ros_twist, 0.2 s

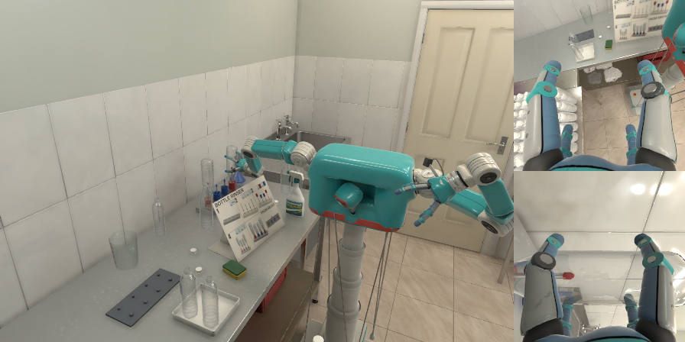R -280 -842 220, -25 -97 0, -68 18 71, 123, tips 0 -69 124, 68 0 124, 0 68 124, -69 0 123. L 456 227 534, 7 -74 -67, -86 -39 34, 126, tips 0 73 123, 73 0 123, 0 -73 123, -73 0 123. Base. Camera 1529 240 1041, -82 -41 -39, -45 89 1

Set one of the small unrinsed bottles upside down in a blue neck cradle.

right_twist: {linear: {x: 0.018, y: 0.067, z: 0.001}, angular: {x: 0.00, y: 0.00, z: 0.00}}
right_gripper: {position: 0.123}
right_thumb: {thumb_x: 0.000, thumb_y: 0.000, thumb_z: 0.000}
right_index: {index_x: 0.000, index_y: 0.000, index_z: 0.000}
right_middle: {middle_x: 0.000, middle_y: 0.000, middle_z: 0.000}
right_ring: {ring_x: 0.000, ring_y: 0.000, ring_z: 0.000}
left_twist: {linear: {x: 0.000, y: 0.000, z: 0.000}, angular: {x: 0.00, y: 0.00, z: 0.00}}
left_gripper: {position: 0.126}
left_thumb: {thumb_x: 0.000, thumb_y: 0.000, thumb_z: 0.000}
left_index: {index_x: 0.000, index_y: 0.000, index_z: 0.000}
left_middle: {middle_x: 0.000, middle_y: 0.000, middle_z: 0.000}
left_ring: {ring_x: 0.000, ring_y: 0.000, ring_z: 0.000}
cmd_vel: {linear: {x: 0.000, y: 0.000}, angular: {z: 0.00}}
